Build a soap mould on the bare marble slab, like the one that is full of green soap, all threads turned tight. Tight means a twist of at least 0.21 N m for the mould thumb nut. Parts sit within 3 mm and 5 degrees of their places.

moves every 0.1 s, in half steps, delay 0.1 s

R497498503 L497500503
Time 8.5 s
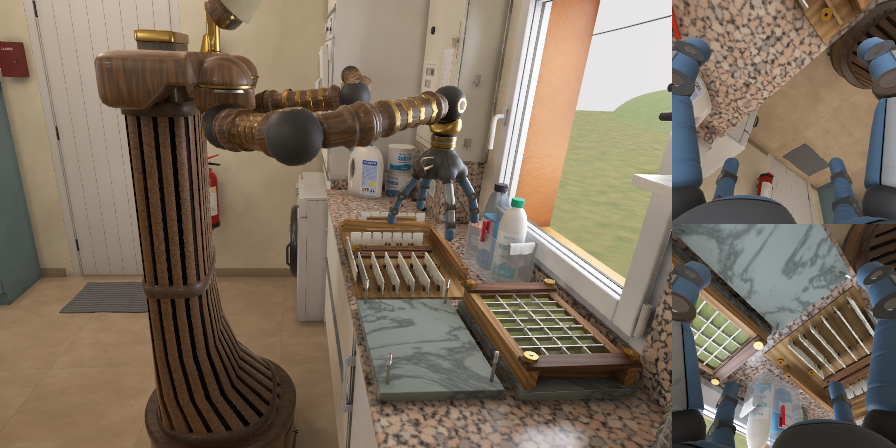C520 R568591519500600500487500599196t500390679i609500679m500609679r391500679e483533460 L518587746500600500513500401195t500610679i610500679m500390679r390500679e518529644

B500498498
B501492492
B501484484
B501476476
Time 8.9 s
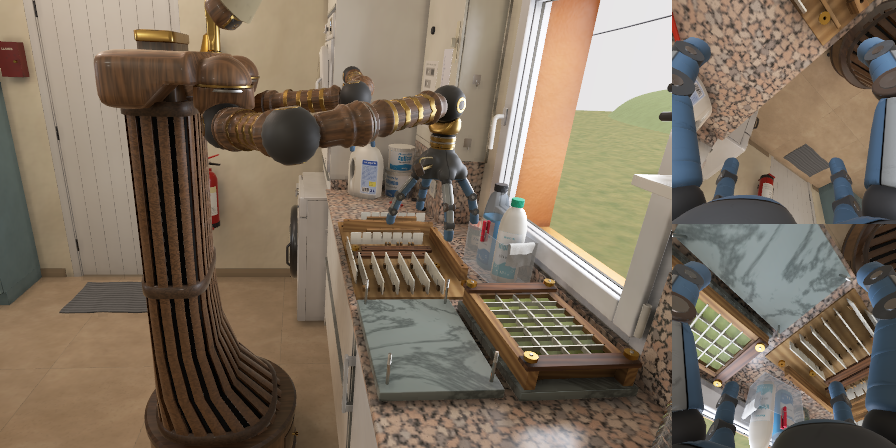C520 R567591515500600500488500599196t500390679i609500679m500609679r391500679e481533458 L521587743500600500512500401195t500610679i610500679m500390679r390500679e519529641

B501468469
B502461463
B502456457
B501452452
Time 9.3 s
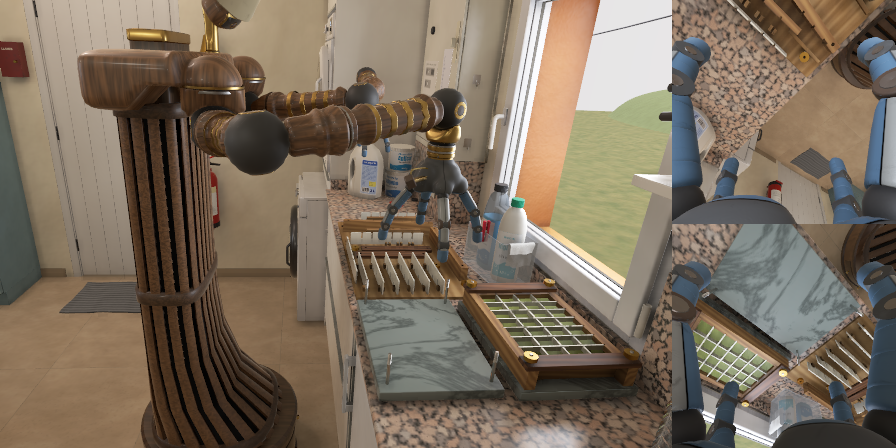C520 R559591483500600500498500600196t500390679i609500679m500609679r391500679e469533438 L536587715500600500502500400195t500610679i610500679m500390679r390500679e523529617

B501448449
B501445446
B501444444
B500443443
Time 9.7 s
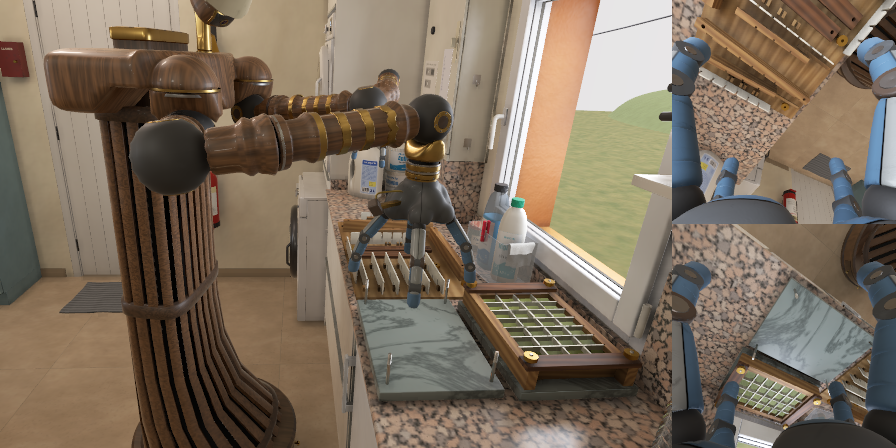C520 R539591437500600500514500599196t500390679i609500679m500609679r391500679e444533407 L553587669500600500486500401195t500610679i610500679m500390679r390500679e524529576

B501444444
B501446446
B501449449
B501453453
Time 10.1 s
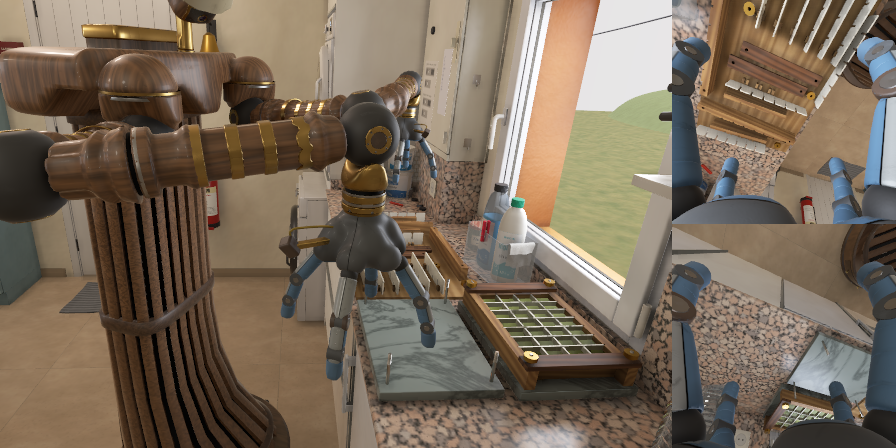C520 R510592392500600500531500595196t500390679i609500679m500609679r391500679e411533379 L562586619500600500469500405195t500610679i610500679m500390679r390500679e519529532

B502458458
B502464463
B501470470
B501478478
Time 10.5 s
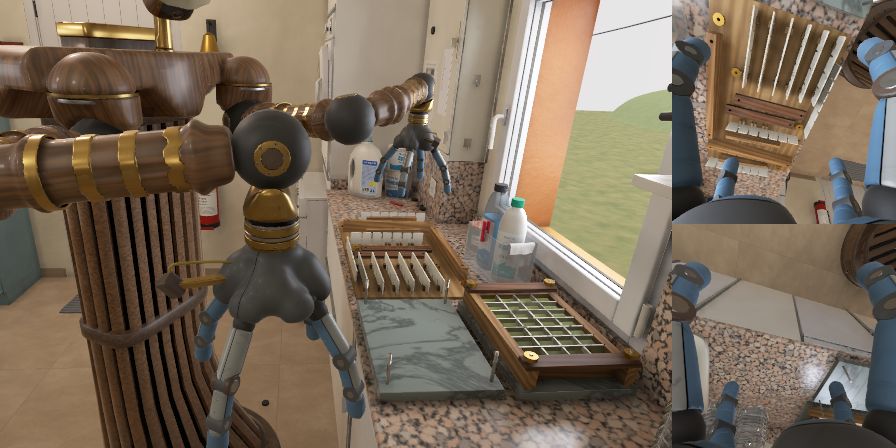C520 R484592363500600501542499591196t500390679i609500679m500609679r391500679e383533361 L564586581500600501458501409195t500610679i610500679m500390679r390500679e510529498

L499500506 B501485486
B500493493
hold
hold
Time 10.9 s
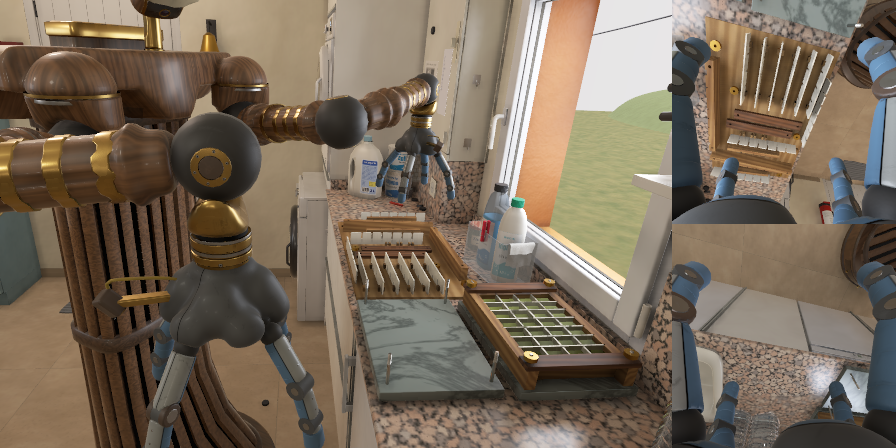C520 R476592354500600501545499589196t500390679i609500679m500609679r391500679e372533355 L564586570500600501455501411195t500610679i610500679m500390679r390500679e506529486

hold
hold
hold
L507510515500504500500t500495500i495500500m500505500r505500500
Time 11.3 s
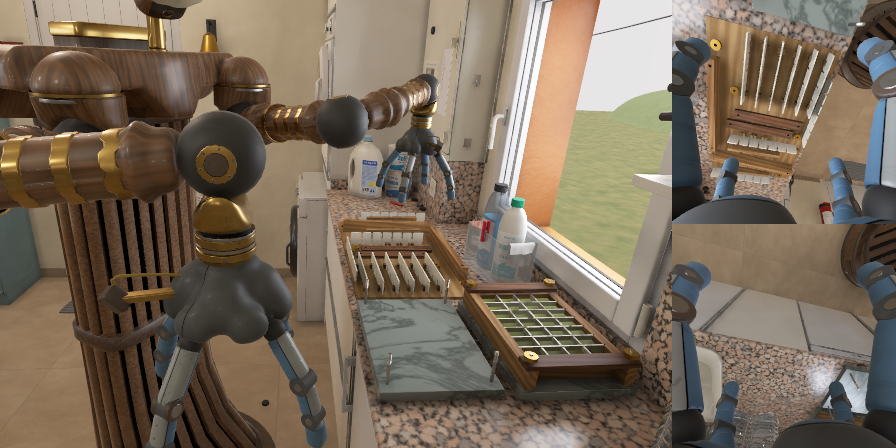C520 R476591355500600500545500589196t500390679i609500679m500609679r391500679e372533355 L564587571500600500455500411195t500610679i610500679m500390679r390500679e505529486

L522526534500512500500t500490500i490500500m500510500r510500500
L539542553500532500500t500488500i488500500m500512500r512500500
L547550563500550500500t500491500i489500500m500511500r511500500e551512546
R501496506 L551556570498560500500t500494500i489500500m500511500r511500500
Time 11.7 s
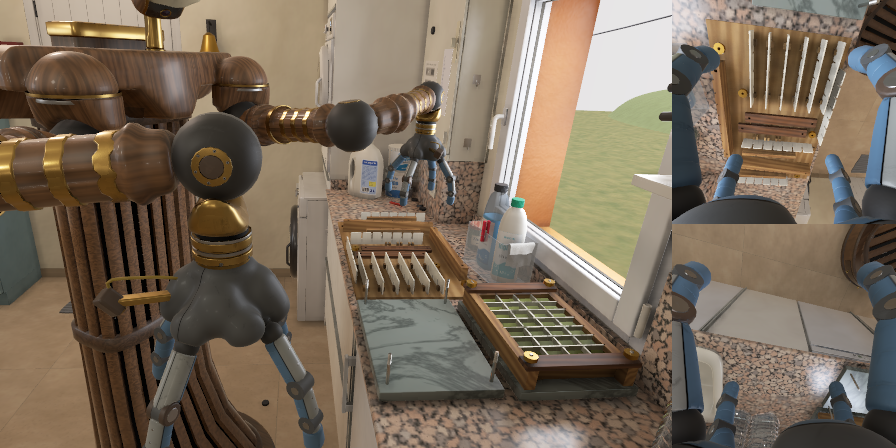C520 R476591355500600500545500589196t500390679i609500679m500609679r391500679e372533355 L570593578499600501440500420177t500598679i598500679m500402679r402500679e511531491

L555558571500566498500t500495500i489500500m500511500r511500500
L555560571500568498500t500494500i489500500m500511500r511500500
L555560571500570498500t500493500i489500500m500511500r511500500e554526568
L556560573500570498500t500492500i489500500m500511500r511500500e550528568
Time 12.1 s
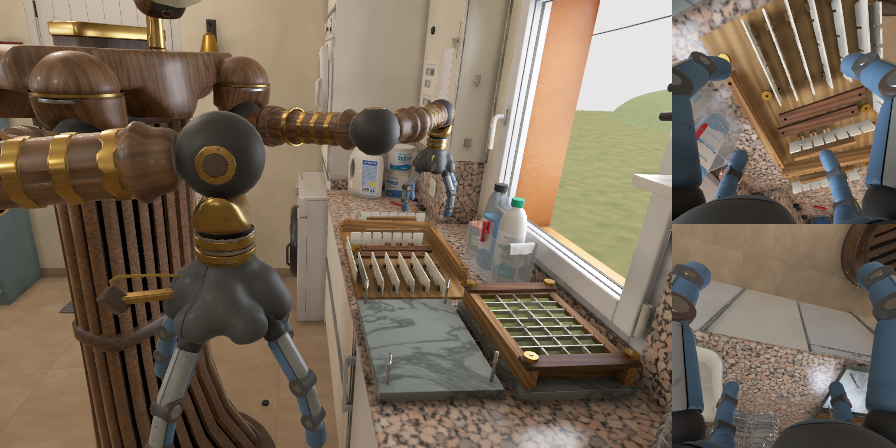C520 R476591355500600500545500589196t500390679i609500679m500609679r391500679e372533355 L582606593499600500409499458156t500591679i585500679m500415679r415500679e525535504

L556562575499568496500t500492500i488500500m500511500r512500500e547534569
L556562573499568496500t500492500i488500500m500512500r512500500e543538572
L556562573502568498500t500491500i488500500m500512500r512500500e542540577
L556562573502568498500t500491500i488500500m500512500r512500500e537538580
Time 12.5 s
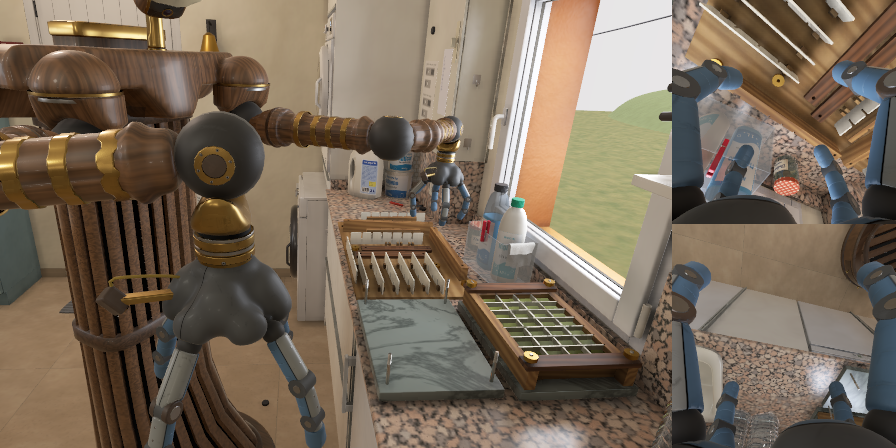C520 R476591355500600500545500589196t500390679i609500679m500609679r391500679e372533355 L595620608499600500400499510133t500581679i571500679m500428679r429500679e536542521

L556560573500568498500t500491500i488500500m500512500r512500500e534538587
L550558568500562498500t500491500i488500500m500512500r512500500e530540586
L547552561501554496500t500489500i488500500m500512500r512500500e524534577
L538538549501536496500t500488500i488500500m500512500r512500500
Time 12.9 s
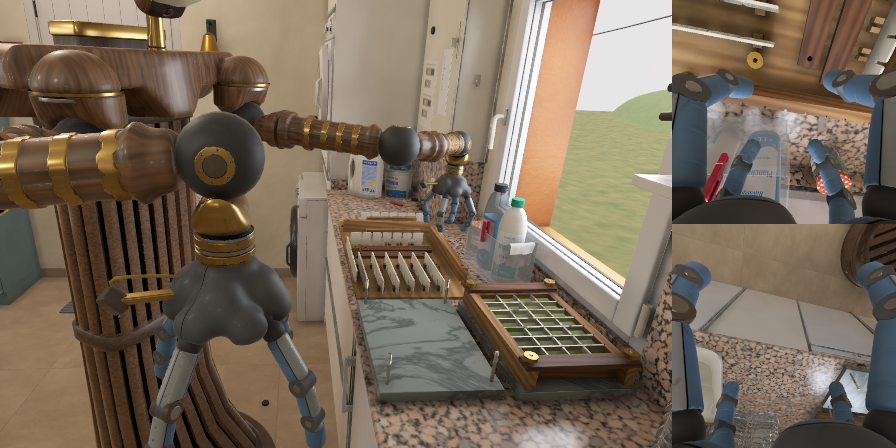C520 R476591355500600500545500589196t500390679i609500679m500609679r391500679e372533355 L607633623498600500416499555107t500569679i557500679m500443679r443500679e544550540

L526524533501518496500t500488500i487500500m500513500r513500500
R496500501 L510512518t500488500i487500500m500513500r513500500
L501502506t500487500i487500500m500513500r513500500
Lt500487500i494500500m500506500r506500500
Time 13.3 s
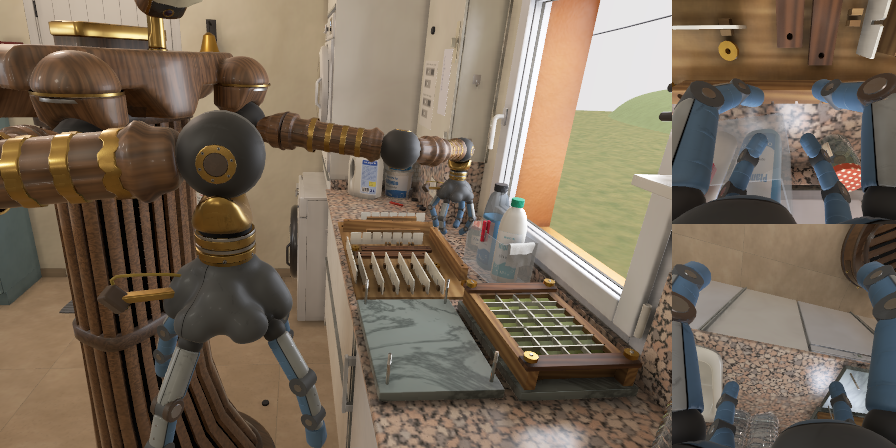C520 R476591355500600500545500589196t500390679i609500679m500609679r391500679e372533355 L612638629500600500424500565076t500554679i542500679m500458679r458500679e546553550

L498498498500500500500t500487500i495500500m500505500r505500500
Lt500494499i498500499m500502499r502500499
L498500502t500492497i485500495m500515495r515500495
L498502502t500497500i499500500m500502500r501500500
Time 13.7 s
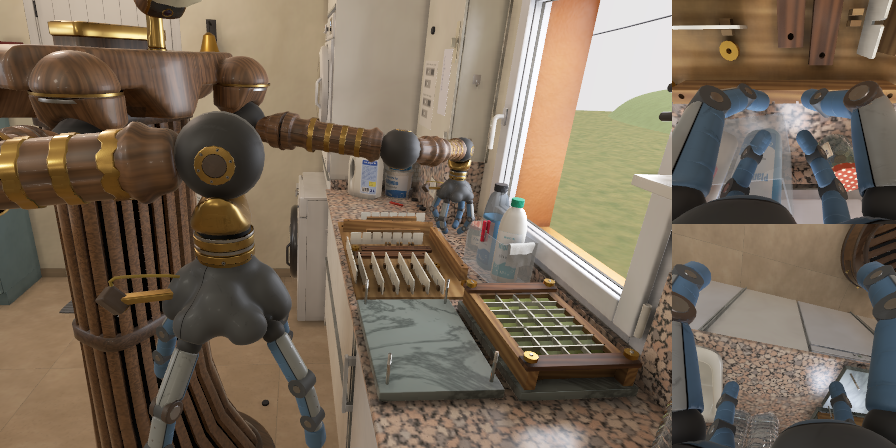C520 R476591355500600500545500589196t500390679i609500679m500609679r391500679e372533355 L612638629500600500424500565057t500540679i536500679m500464679r464500679e546554549

L499516504t500497501m500499501
L497536505t500498501r494500502
L497554503
L498564502e498532511
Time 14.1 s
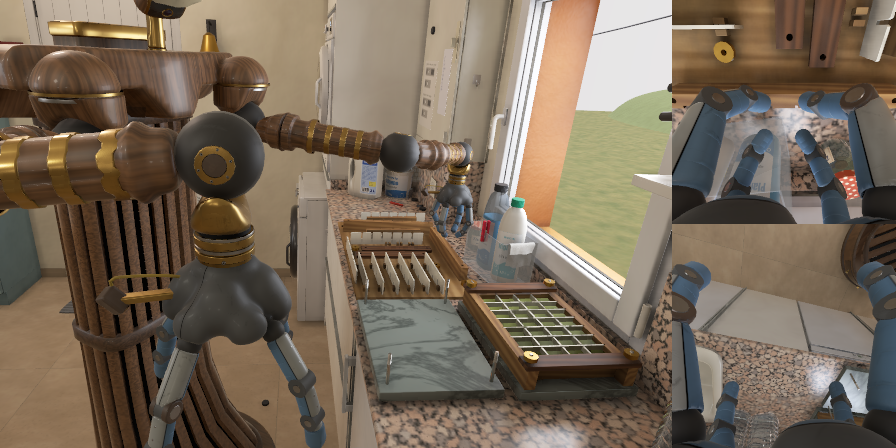C520 R476591355500600500545500589196t500390679i609500679m500609679r391500679e372533355 L612643629500600500424500565050t500536679i535500679m500466679r465500679e546556550

L498556502
L497540503
L496530501
L496524501
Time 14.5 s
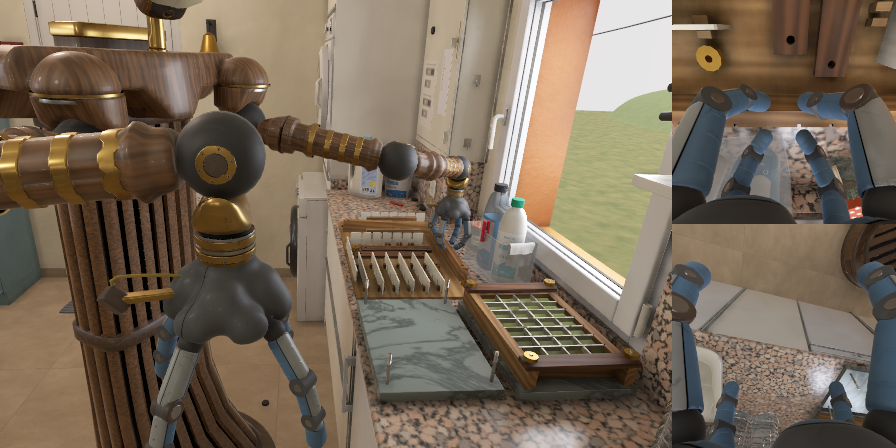C520 R476591355500600500545500589196t500390679i609500679m500609679r391500679e372533355 L612655629499600500424500565050t500535679i535500679m500465679r465500679e546562552

L498514500
hold
hold
hold
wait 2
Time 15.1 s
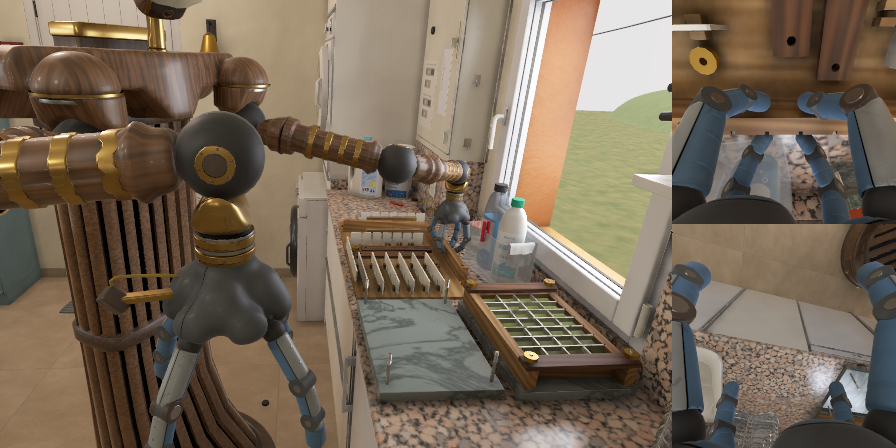C520 R476591355500600500545500589196t500390679i609500679m500609679r391500679e372533355 L612657629500600500424500565050t500535679i535500679m500465679r465500679e545564552

L497498505
hold
L497498503
hold
hold
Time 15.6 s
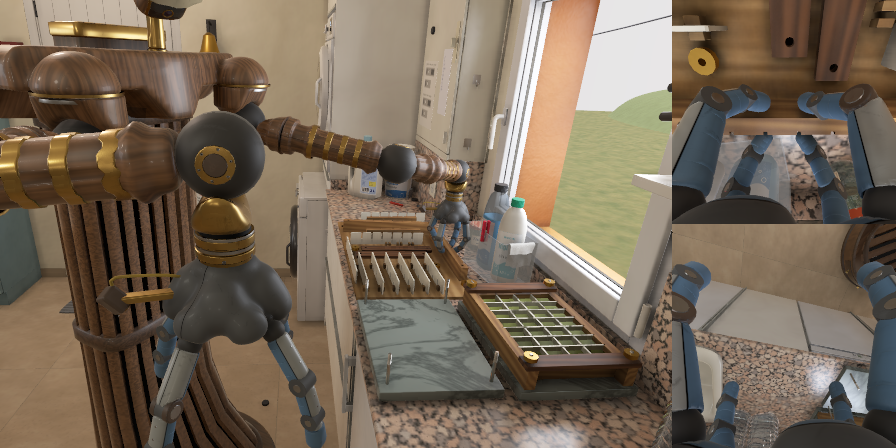C520 R476591355500600500545500589196t500390679i609500679m500609679r391500679e372533355 L611657630500600500424500565050t500535679i535500679m500465679r465500679e545564552

Lt500498500i497500500m500502500r502500500
Lt500496500i495500500m500505500r505500500
Lt500496500i494500500
Lt500496500i494500500m500505500r505500500
Lt500496500i494500500m500505500r505500500
Lt500496501i494500500m500500499r505500500
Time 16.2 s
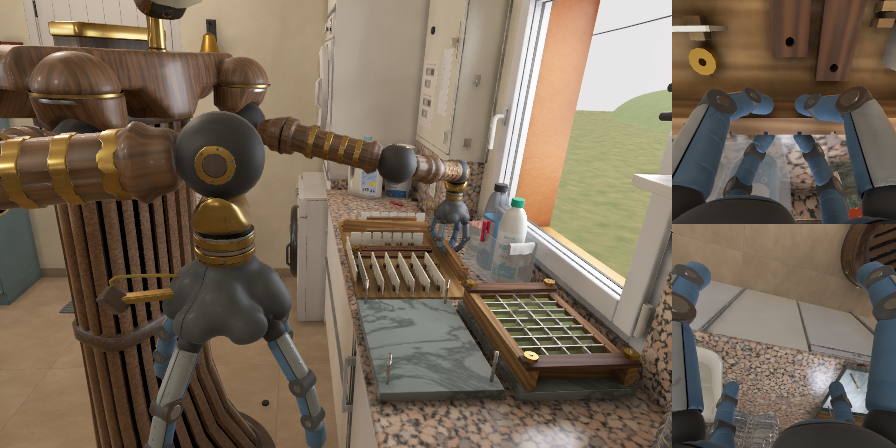C520 R476591355500600500545500589196t500390679i609500679m500609679r391500679e372533355 L611657629500600500424500565042t500531679i530500679m500470679r469500679e545564552

Lt500496500i499500499m500499499r500500499
Lt500499499i496499498m501505498r504501498
Lt500496497i490499495m501512496r510501495
Lt500493495i485499493m501518493r516501493
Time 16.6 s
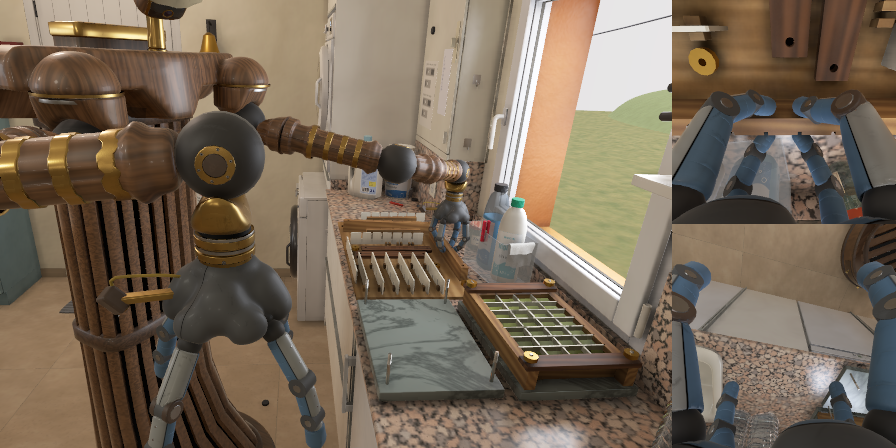C520 R476591355500600500545500589196t500390679i609500679m500609679r391500679e372533355 L611657629500600500424500565038t500528679i527501679m499471679r471499679e545564552

L498496500t500491496i485498493
L498482500t500491496r513503494
L496462499i488495494m503512494r511505495
L484440483i488494494m504512494e496466466
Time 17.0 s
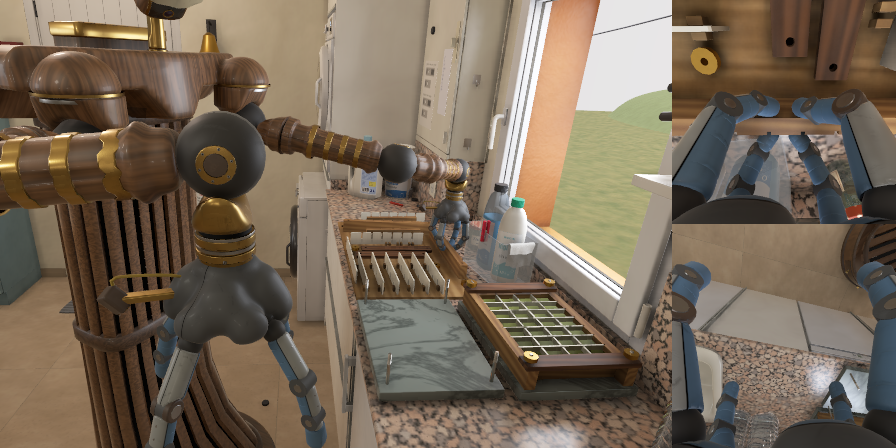C520 R476591355500600500545500589196t500390679i609500679m500609679r391500679e372533355 L611655629500600500424500565032t500527678i524503678m497475678r475497677e545564552

L467426462r511506495e493456442
L451426437e483460418
L439436424i488493494m505512495r511507495e471468402
L436446416e465470399
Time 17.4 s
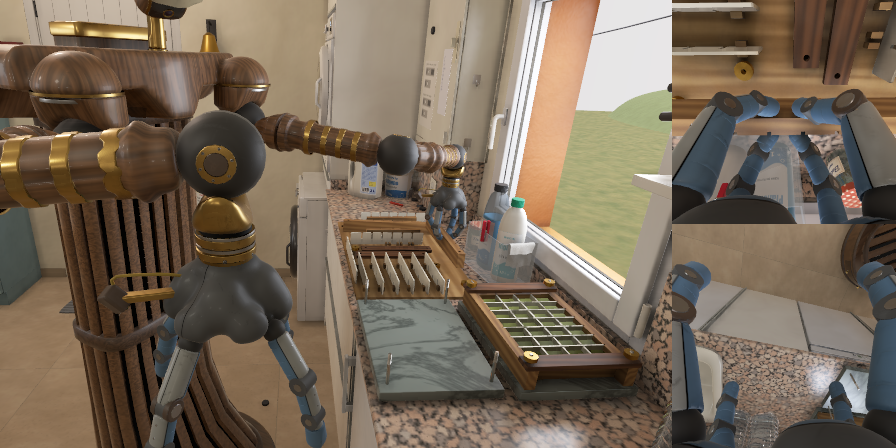C520 R476591355500600500545500589196t500390679i609500679m500609679r391500679e372533355 L604641620501600500424501565032t500527678i524503678m498475678r475497678e543555540

L433452413e459474403
L434460410i488492494m506512494r511508495e451476400
L438466408e445478404
L439476405i488491494m507512494r511509494e440484407
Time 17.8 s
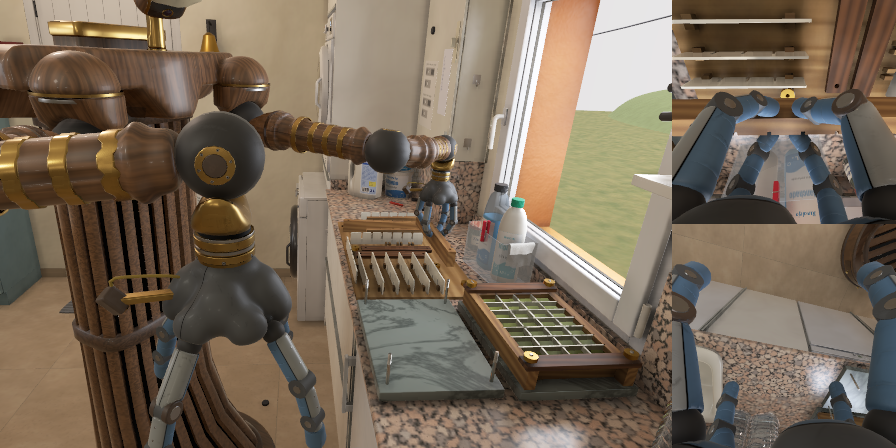C520 R476591355500600500545500589196t500390679i609500679m500609679r391500679e372533355 L590632600501600500424501565032t500527678i524503678m498475678r475498678e534549517

L445480402e434486410
L446486397e429490414
L448488397i488491494r511510495e424490417
L448490397e419494422
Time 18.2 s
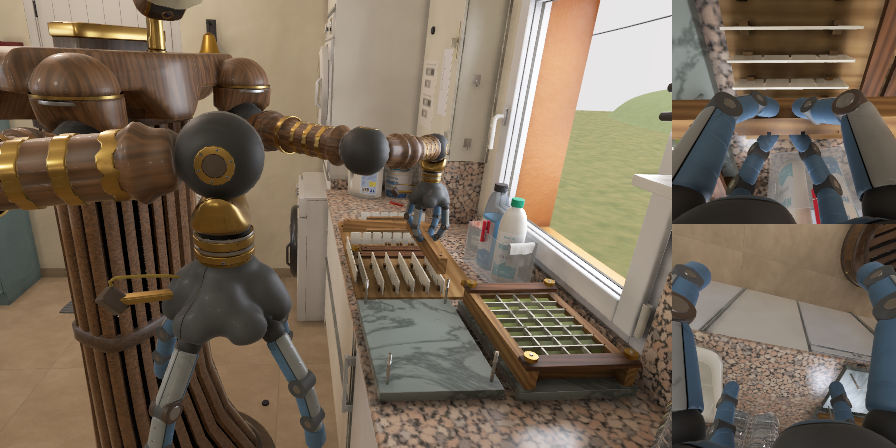C520 R476591355500600500545500589196t500390679i609500679m500609679r391500679e372533355 L577628578501600500424500565032t500527678i524502678m498475678r475498678e519545497

L448488399e416494427
L448488399i489490494m508512494e411490432
L450488399e408488437
L448490399e407490445
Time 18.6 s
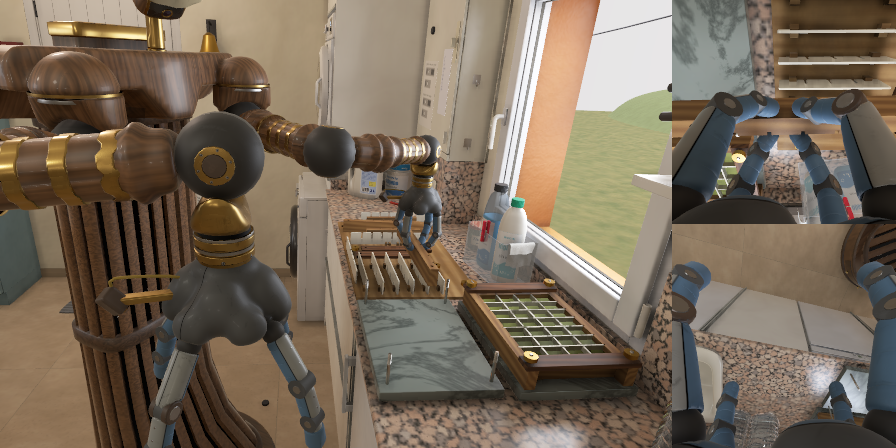C520 R476592355500600500545500589196t500390679i609500679m500609679r391500679e372533355 L566626556501600500424500565032t500527678i524502678m498475678r475498678e500543481

L448488399e400488447
L448492399i488490494m509512494r511510494e399492453
L450488399e401490463
L449490401e403488469
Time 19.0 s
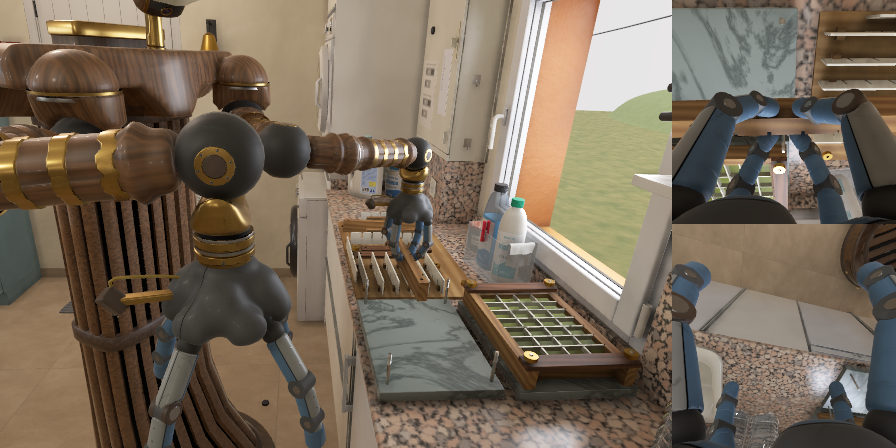C520 R476591355500600500545500589196t500390679i609500679m500609679r391500679e372532355 L555624533500600500424500565032t500527678i524502678m498475678r475498678e477541469

L449492401e397492472
L450488399498498500500m510512494e403490479
L448492399e406498484
L449494403e414494491
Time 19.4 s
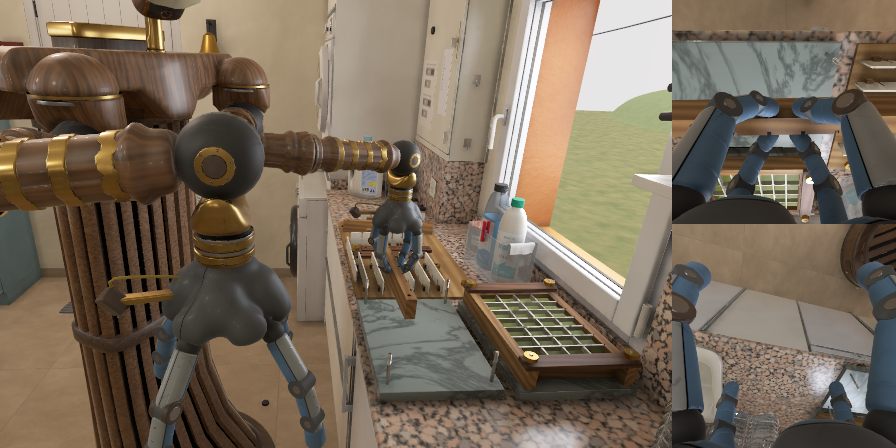C520 R476591355500600500545500589196t500390679i609500679m500609679r391500679e372533355 L543622510500600500423500564033t500527678i524502678m498475678r475498678e454539463

L453500410e423496495
L466506434e446500498
L479514462
L491514488
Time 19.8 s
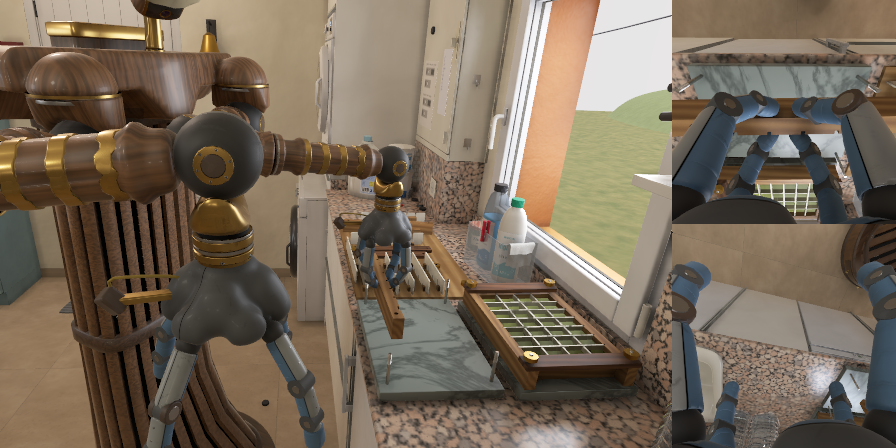C520 R476591355500600500545500589196t500390679i609500679m500609679r391500679e372533355 L534623493500600500423500564033t500527678i524502678m498475678r475498678e437538462

hold
L501498504
L498496502t499491495
hold
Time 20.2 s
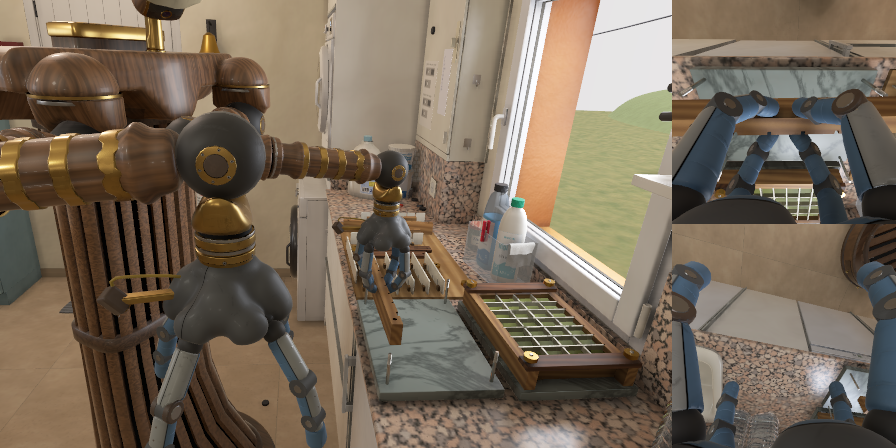C520 R476591355500600500545500589196t500390679i609500679m500609679r391500679e373533355 L534625491500600500423500564033t500527678i524502678m498475678r475498678e436539462

L498504500502502500500
L500516498502504500500
L500522500
L498520502
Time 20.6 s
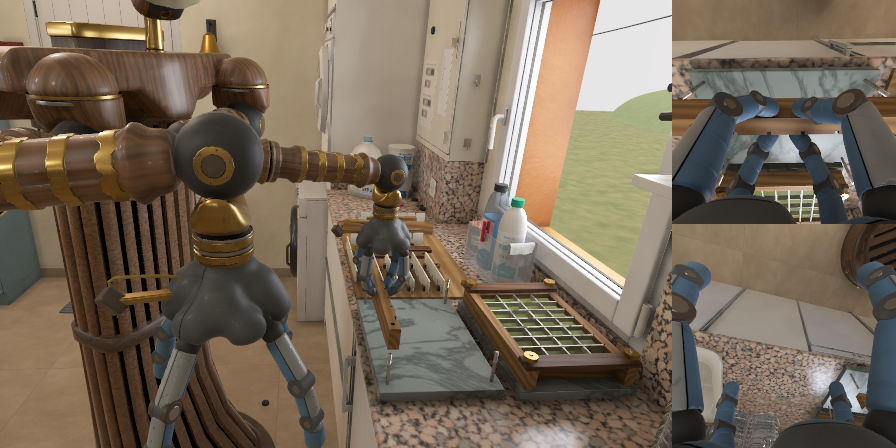C520 R476591355500600500545500589196t500390679i609500679m500609679r391500679e372533355 L534628491500600501425500566032t500527678i524502678m498475678r475498678e435541462

L499520504
L499518504
L499516504
L498512502
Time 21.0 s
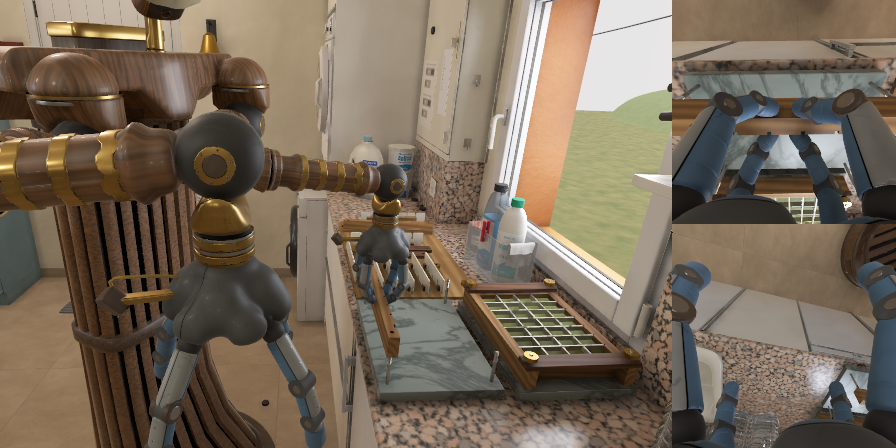C520 R476591355500600500545500589196t500390679i609500679m500609679r391500679e372533355 L534632491500600501425500566032t500527678i524502678m498475678r475498678e435544461

L498510502e504502499
L498510502
hold
L498500502
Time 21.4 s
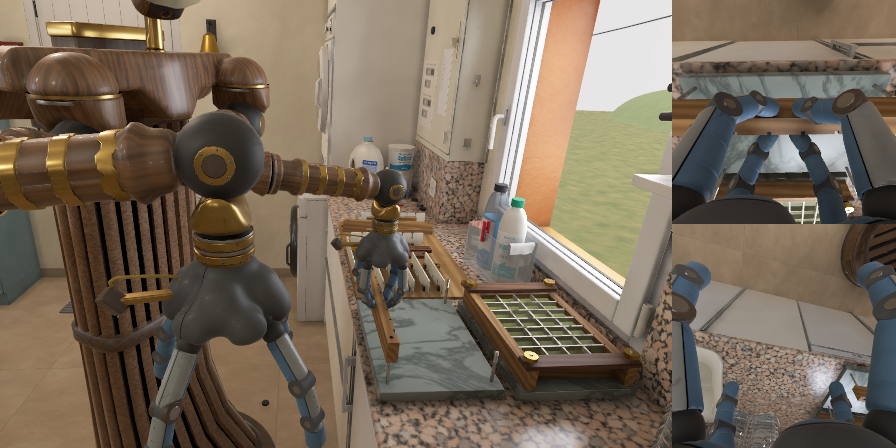C520 R476591355500600500545500589196t500390679i609500679m500609679r391500679e372533355 L534635491500600501425500566032t500527677i524502678m498475678r475498678e436545461

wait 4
L499496504
hold
hold
L499498504
hold
hold
L500510502
L502524502
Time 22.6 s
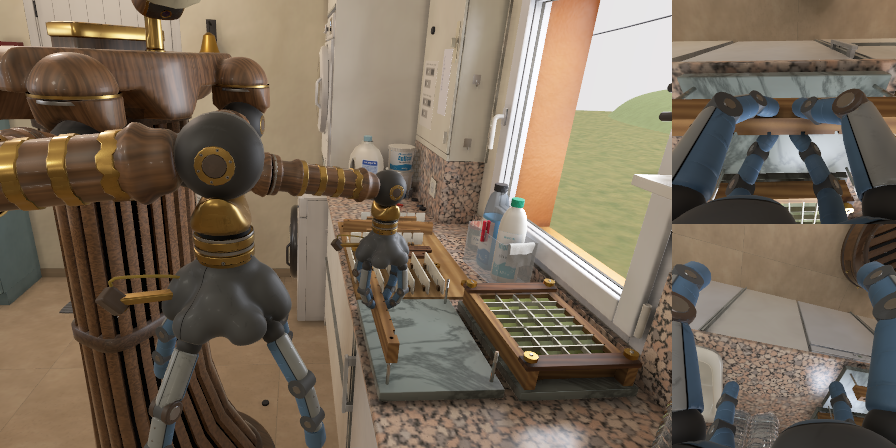C520 R476591355500600500545500589196t500390679i609500679m500609679r391500679e372533355 L534635491500600501425500566032t500527677i524502678m498475678r475498678e436546461

L500530502
L498526502
L498514502
hold
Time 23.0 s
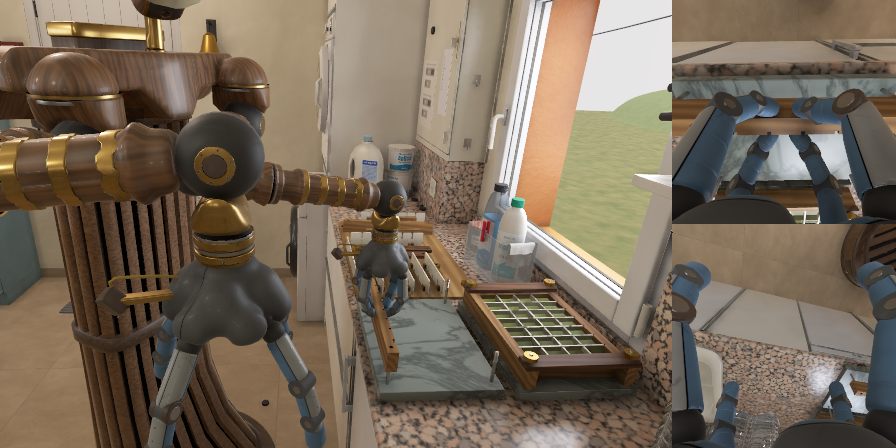C520 R476591355500600500545500589196t500390679i609500679m500609679r391500679e372533355 L534642491500600501425499566032t500527677i524502678m498475678r475498678e437550462

hold
hold
L499516504
L499534504e504520501
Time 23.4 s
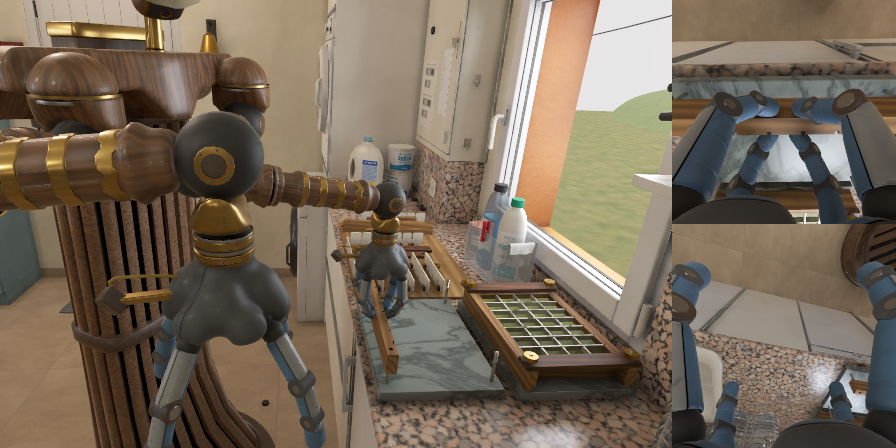C520 R476591355500600500545500589196t500390679i609500679m500609679r391500679e372533355 L534643491500600501425500566032t500527677i524502678m498475678r475498678e437550462

L499540504e504520501
L500536502e504518501
L498528502
L497516503
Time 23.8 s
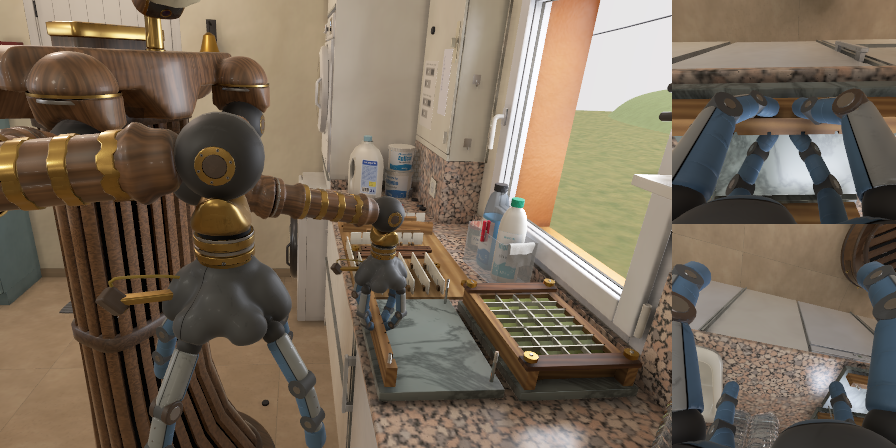C520 R476591355500600500545500589196t500390679i609500679m500609679r391500679e372533355 L534652491500600501425499566033t500527678i524502678m498475678r475498678e438555462

L497506503
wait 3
Lt499495498i494496497m504506497r506504498
Lt500499500i499500500m500501500r501500500
Lt500501500i501500500m500499500r499500500
L498494502t500502500i502499500m501498500r498501500
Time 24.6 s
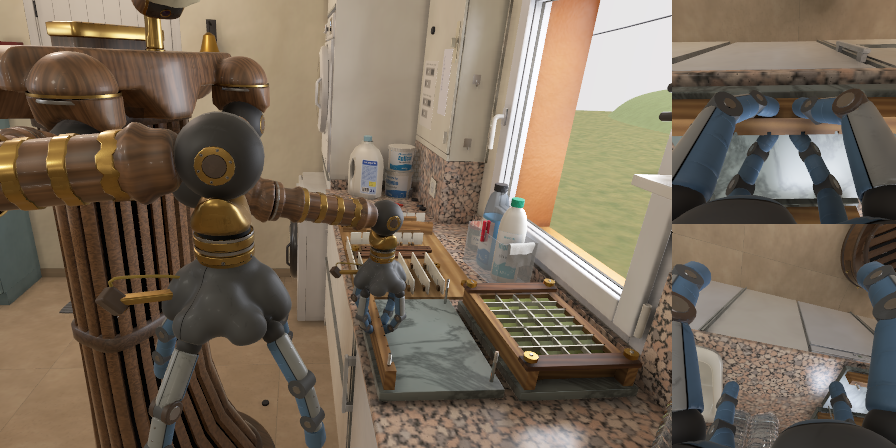C520 R476591355500600500545500589196t500390679i609500679m500609679r391500679e372533355 L534653491500600501425500566033t500527678i524503678m497474678r474497678e437556462

L499470504t500502500i503499500m501498500r498501500
L503446512t500503500i503499500m501497500r498501500
L511448549t500507500i509498500m502493500r493502500e524474499
L520466590t500505500e551484501
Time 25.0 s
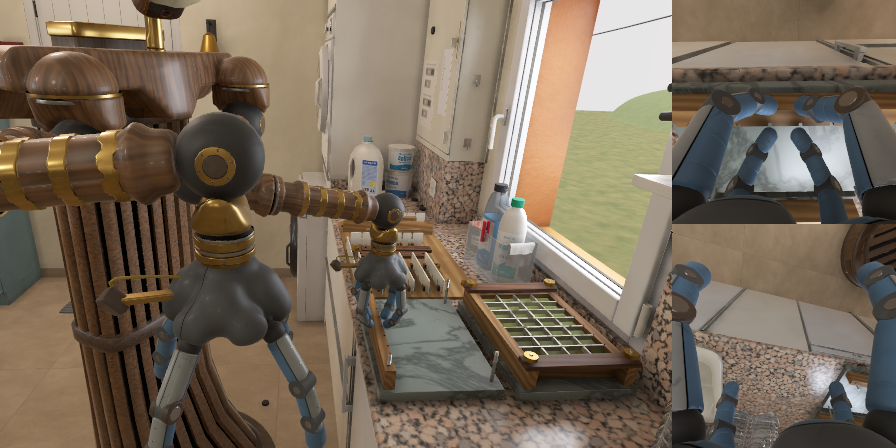C520 R476591355500600500545500589196t500390679i609500679m500609679r391500679e372533355 L534647491500600501425500566039t500530678i527503678m498472679r472498678e437553462

L530482612e571504504
L531492620500500500500i503499500e582514510
L532496622e587512513
L530496620e590516518
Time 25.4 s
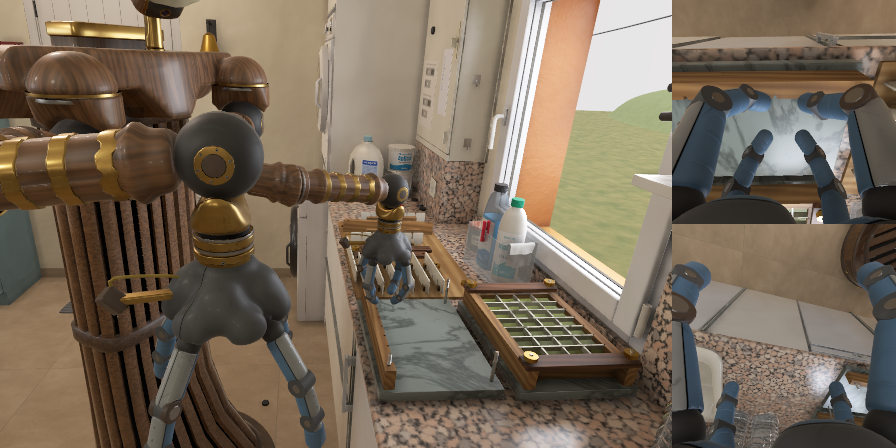C520 R476591355500600500545500589196t500390679i609500679m500609679r391500679e373533355 L540642513500600500425500566050t500535678i535501678m499465679r466499678e451552463

L528496621t500500501m501500500e596518525
L528496621e600518533
L528496621e601516538
L528496621e600516545
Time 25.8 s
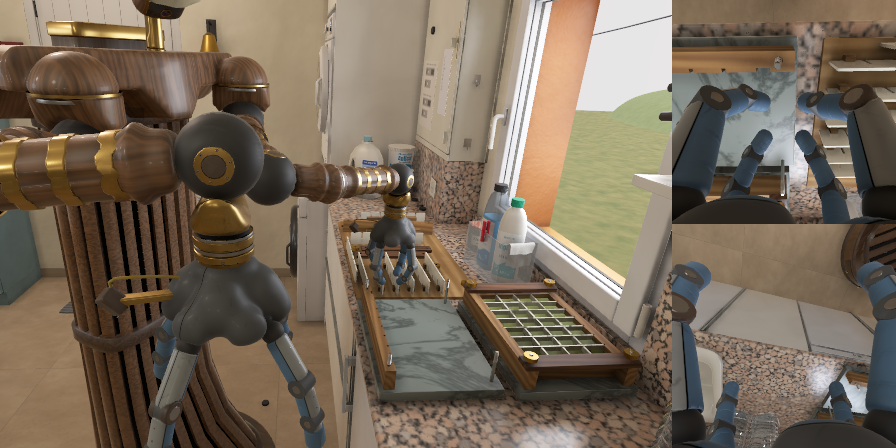C520 R476591355500600500545500589196t500390679i609500679m500609679r391500679e372533355 L547642539500600500425500566050t500535679i535500678m500465679r465499678e473555468

L526496621e597518550
L524496622e597518558
L520496623502494498500e592514561
L518496623502484498500e589510566
